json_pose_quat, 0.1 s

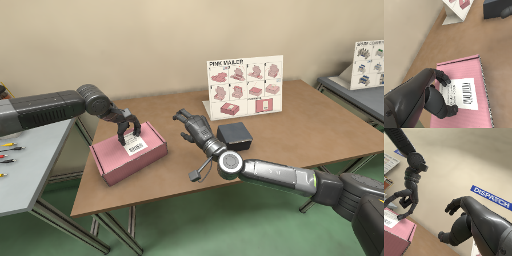R 515 41 181, 70 54 -47, 37 29 88, 52, tips 15 13 124, 24 80 125, 6 80 126, -10 40 66, -22 39 60. L 534 247 101, -18 9 -98, -90 38 20, 56, tips 15 -11 124, 25 -82 125, 7 -83 125, -10 -41 66, -22 -39 59. Base. Head 0 42. Camera 81 0 574, 73 0 -68, 0 -100 0
{"right": {"position": [0.515, 0.041, 0.181], "rotation": [0.227, 0.378, 0.769, 0.463], "gripper": 0.052, "thumb": [0.015, 0.013, 0.124], "index": [0.024, 0.080, 0.125], "middle": [0.006, 0.080, 0.126], "ring": [-0.010, 0.040, 0.066], "little": [-0.022, 0.039, 0.060]}, "left": {"position": [0.534, 0.247, 0.101], "rotation": [0.052, 0.551, -0.828, -0.088], "gripper": 0.056, "thumb": [0.015, -0.011, 0.124], "index": [0.025, -0.082, 0.125], "middle": [0.007, -0.083, 0.125], "ring": [-0.010, -0.041, 0.066], "little": [-0.022, -0.039, 0.059]}, "base": [0.000, 0.000, 0.000], "head": [-0.001, 0.734]}

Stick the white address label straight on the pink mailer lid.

{"right": {"position": [0.516, 0.041, 0.181], "middle": [0.006, 0.081, 0.125]}, "left": {"position": [0.542, 0.270, 0.098], "rotation": [0.052, 0.552, -0.828, -0.091], "gripper": 0.059, "thumb": [0.015, -0.011, 0.125], "index": [0.024, -0.085, 0.125], "middle": [0.006, -0.084, 0.126], "ring": [-0.010, -0.041, 0.065], "little": [-0.021, -0.039, 0.059]}}
